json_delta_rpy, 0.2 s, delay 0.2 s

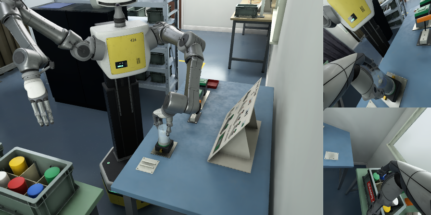R 478 -477 288, 0 0 -100, 100 0 0, 104, tips 9 -10 133, 25 112 135, 7 113 135, -11 113 131. L 593 -12 117, 0 -1 -100, 99 14 0, 52, tips 13 -16 134, 26 -84 135, 7 -85 135, -12 -47 60. Base. Camera 1468 -425 841, -77 36 -53, 44 90 -4

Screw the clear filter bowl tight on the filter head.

{"left": {"rotation": {"roll": -0.1, "pitch": 0.0, "yaw": -21.8}, "grip": 0.36}}
